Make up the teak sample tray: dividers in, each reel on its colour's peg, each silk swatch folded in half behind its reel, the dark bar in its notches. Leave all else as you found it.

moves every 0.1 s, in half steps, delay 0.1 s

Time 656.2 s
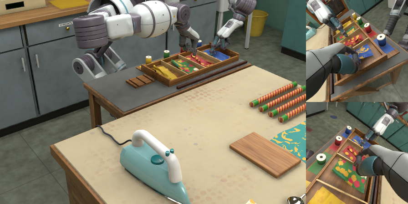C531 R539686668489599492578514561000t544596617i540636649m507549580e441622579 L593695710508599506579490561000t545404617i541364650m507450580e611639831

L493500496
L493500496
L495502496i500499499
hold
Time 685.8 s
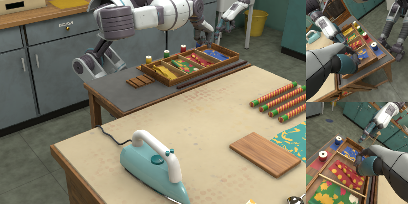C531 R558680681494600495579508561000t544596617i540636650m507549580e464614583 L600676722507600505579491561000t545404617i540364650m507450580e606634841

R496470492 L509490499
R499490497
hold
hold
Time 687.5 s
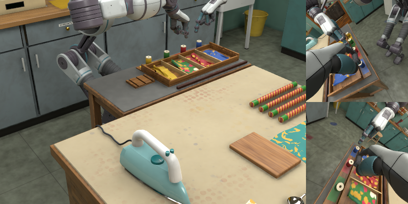C531 R530674696494600495579507561000t544596617i540636650m507549580e436612599 L575673738506600504579493561000t545404617i540364650m507450580e580634857

L503502499
hold
hold
hold
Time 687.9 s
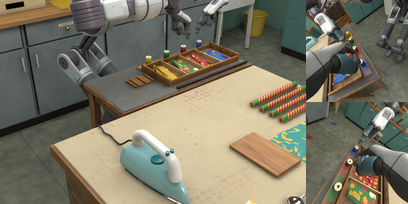C531 R531675695494600495579508561000t544596617i540636650m507549580e437612599 L576674737506600504579493561000t545404617i540364650m507450580e581634856

hold
hold
hold
hold
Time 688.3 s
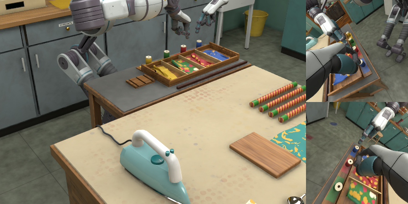C531 R531675695494600495579508561000t544596617i540636650m507549580e437612599 L576674737505600504579493561000t545404617i540364650m507450580e581634857

Lt500503504m500500502
Lt498521521i497501501m500501517
Lt490561538i493504503m499484552
Lt485593532i492505503m499442569
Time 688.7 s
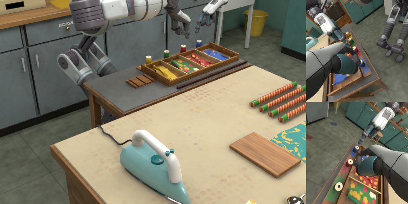C531 R531675695494600495579508561000t544596617i540636650m507549580e436612599 L576674738506600504579493561000t544415630i538365650m507452591e581634857

Lt483586514i494505503m498430553
Lt485552498i497503501m499444521
Lt490523495m500473502
Lm500483500
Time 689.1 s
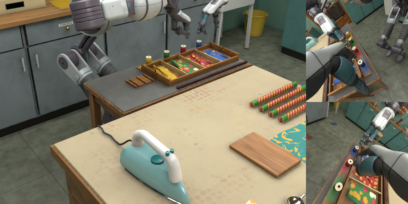C531 R531675695494600495579508561000t544596617i540636650m507549580e436612599 L576674738506600504579493561110t524508654i530371654m506383655e581634856

hold
Lm500494500
hold
Rt500495507i499500500m500500503
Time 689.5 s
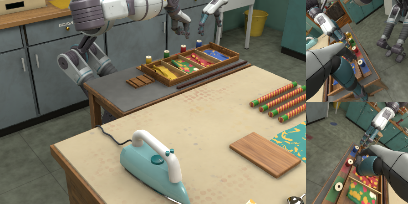C531 R531675695494600495579508561000t544596617i540636650m507549580e436612599 L576674738506600504579493561119t521513652i530373655m506370655e581634856

Rt497471527i496498501m500497519
Rt490437538i492496503m500524558
Rt484409529i491495503m499560568
Rt483425511i494495502m499574550
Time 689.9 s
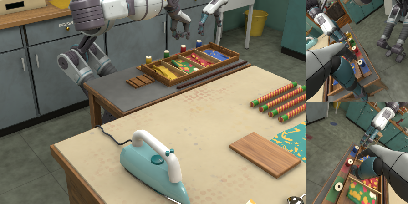C531 R531675695494600495579508561043t536538655i533633652m507569638e436612599 L576674738506600504579493561119t521513652i530373655m506370655e581634857

Rt486451497m499551517
Rt492476495m499527501
Rm500514499
hold
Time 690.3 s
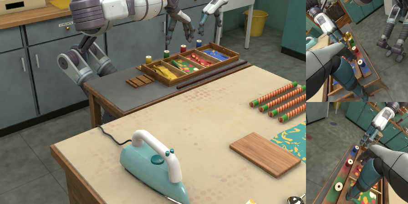C531 R531675695494600495579508561119t522487652i530630653m506626655e436612599 L576674738506600504579493561119t521513652i530373655m506370655e581634857

Rm500505500
hold
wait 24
R492498493 L502500494500496500500t500495501i500499500m500501500
R481498486 L502498486500492500500t500492501i500503500m500504500
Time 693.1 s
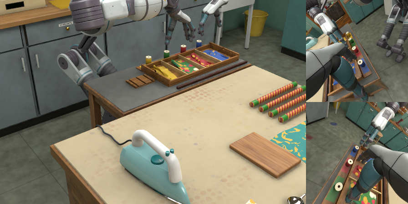C531 R531675695494600495579508561119t522486652i530630653m506630655e436612598 L576674737505600504578493562119t521512652i530373655m506370654e581634856

R463494470501500498500 L505496472497484501500t500489501i500506500m500507500
R447492456503500497500 L506496460497476501500t500489500i500509500m500510500
R429488444503500497500e385540485 L509496450497470501500t500489500i500509500m500511500
R421486438503500497500e373552490 L510494442497466501500t500490500i500510500m500511500
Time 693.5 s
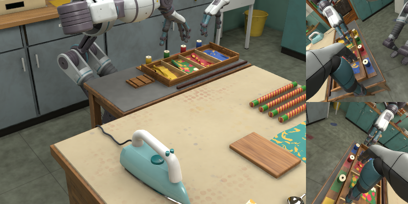C531 R521673687496600497579505561119t522486652i530630653m506630655e419617596 L578673730504600504568495573096t521498653i530383655m506381654e582633853

R418486434 L510494440496464501500t500490500i500510500m500511500
R418486434503500499500 L510494440496464501500i500511500m500511500
R417486436503500499500 L510496440496464501500t500495500i500510500m500511500e508484473
R418486434503500499500 L510496440496464499500t500496500i500504500m500505500e508480475
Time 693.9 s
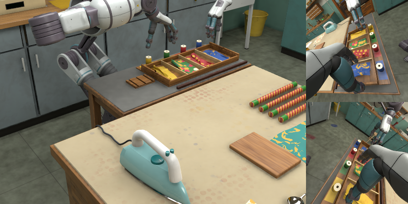C531 R504670674499600499579502561119t522486652i530630653m506630655e390628597 L580672717501600503547497588072t521488653i530397655m506395654e584630848

R418488434503500499500 L510494440496464499500t500496500i500503500m500505500e507476471
R417488436 L510494440496464501500t500499500m500501500
R417490438502500501500 L509496438496464501500t500492500i500507500m500504500
R417492438 L508498435496464499500t500499500i500501500m500501500
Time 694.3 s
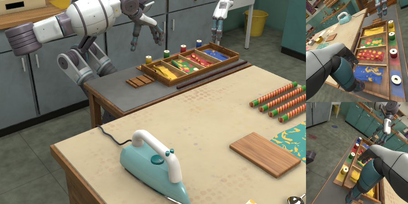C531 R487668661501600500579499561119t522486652i530630653m506630655e366642605 L582671705500600501523499597065t521485653i530400655m506399655e586626841

R414496440 L501502431498464499500t500493500i500504500m500503500
R414498441499500502500 L496506427498462499500t500502500i500497500m500499500e509468444
R413498443e421558557 L490510424498462499500t500502500i500498500m500499500e507462437
R411498443e429552559 L488510423499464497500m500499500e506464433
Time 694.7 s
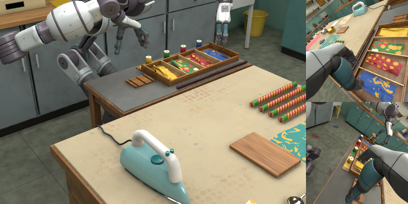C531 R469667649502600501579498561119t522486652i530630653m506630655e347655616 L581672690499600501497499600062t521482653i530401655m506400655e588620829

R411498443e436550557 L487510422499464497500e507466425
R412498445e447548557 L485512422499464497500e504468421
R419500450 L485514420499464497500e502468415
R432500456 L487514421499464497500e498468411
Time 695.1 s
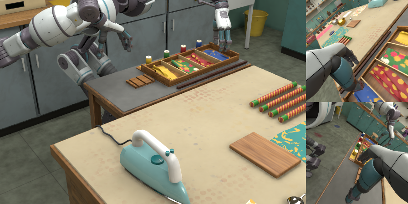C531 R451667638502600501580498561119t522486652i530630653m506630655e335666629 L579674674499600500472499596064t521484653i530400655m506399655e589613813

R452500466 L487512421499462497500
R471498478 L487512422499464497500
R487498489 L487516427501468498500
L491520434501472498500e489488415
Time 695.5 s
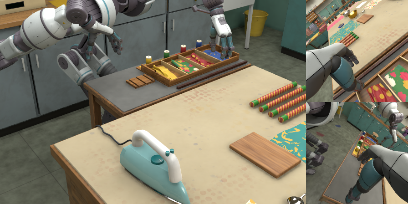C531 R444667633501600501580499561119t522486652i530630653m506630655e332669633 L576677658499600500449499586064t521484653i530400655m506399655e588609794

R500500500 L493524450499478497500
L494528465499486497500
L496532478
L498534485501498498500
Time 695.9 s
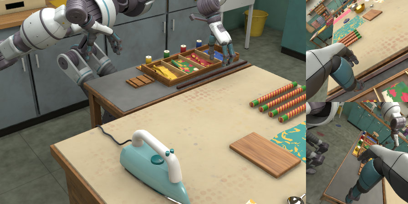C531 R444667633501600500580499561119t522486652i530630653m506630655e332669633 L575683650499600500439500580064t521484653i530400655m506399655e587610783

L500532487
L500530492e502512488
L500522494e500506492
L501512496
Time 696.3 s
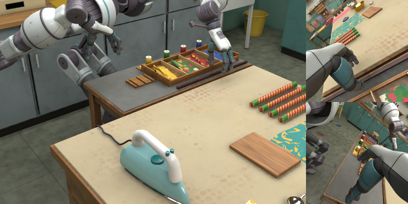C531 R444667633501600500580499561119t522486652i530630653m506630655e332669633 L575688648500600500439500579064t521484653i530400655m506399655e587612780

L501506498
L500502500
hold
hold
hold
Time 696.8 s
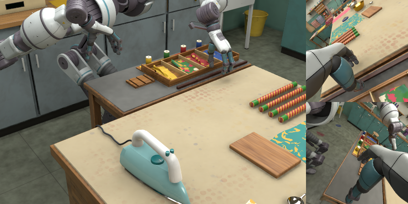C531 R444667633501600500580499561119t522486652i530630653m506630655e332669633 L575689648500600500439500579064t521484653i530400655m506399655e587613779

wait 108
L499506497498500499500
L497514497496500499500
L495518496
L497516497498500499500
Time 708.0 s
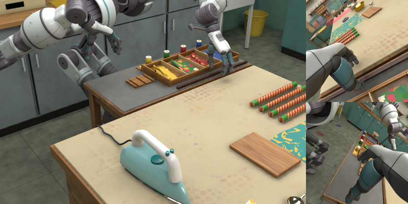C531 R444667633501600500580499561119t522486652i530630653m506630655e332669633 L575691647501600499439502579064t521484653i530400655m506399655e588614779

L497512497499500497500
L498512499
L500512500
L502512501
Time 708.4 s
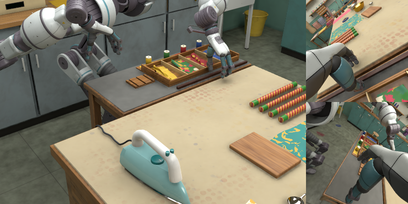C531 R444667633501600500580499561119t522486652i530630653m506630655e332669633 L574694647502600498439503579064t521484653i530400655m506399655e588616778

L502510501
L500510500
Le499498497
hold
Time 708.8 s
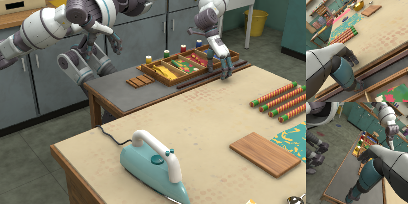C531 R444667633501600500580499561119t522486652i530630653m506630655e332669633 L574696647502600498439503579064t521484653i530400655m506399655e588617778

hold
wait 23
Lt500497500i500503500m500503500
Lt500495500i500505500m500505500
Lt500495500i500505500m500505500
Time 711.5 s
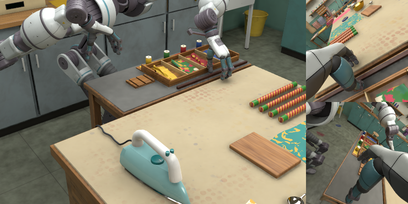C531 R444667633501600500580499561119t522486652i530630653m506630655e332669633 L574696647502600498439503579061t521483653i530401655m506401655e588616778

Lt500496500i500505500m500505500
Lt500496500i500506500m500505500
Lt500496500i500506500m500505500
Lt500496500i500506500m500505500
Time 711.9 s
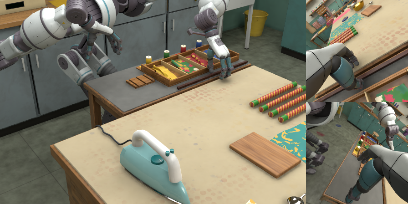C531 R444667633501600500580499561119t522486652i530630653m506630655e332669633 L574696647502600498439503579049t521478653i530409655m506408655e588616778

Lt500496500i500506500m500505500
Lt500496500i500506500m500505500
Lt500496500i500506500m500505500
Lt500495500i500506500m500505500
